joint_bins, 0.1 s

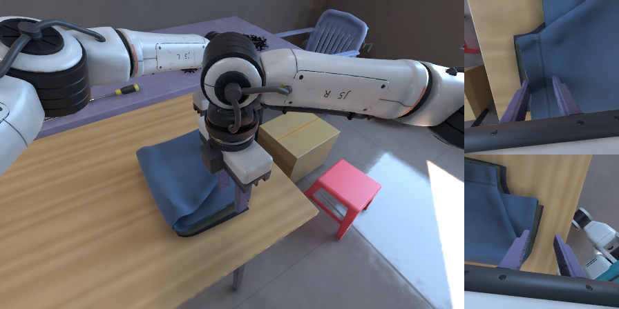R joints 89 11 -82 107 -89 98 149, 350 15 136, 0 0 -100, -80 -60 0, 50. L joints 97 2 -117 48 -66 79 -102, 582 66 62, -4 4 -100, -60 80 6, 45. Torso joints 311. Base. Head 3 49. Camera 148 4 497, 65 3 -76, 5 -100 0

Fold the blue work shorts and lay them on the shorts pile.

128 128 128 128 128 128 128 100 128 129 129 129 128 126 128 100 128 128 128 128 128 128
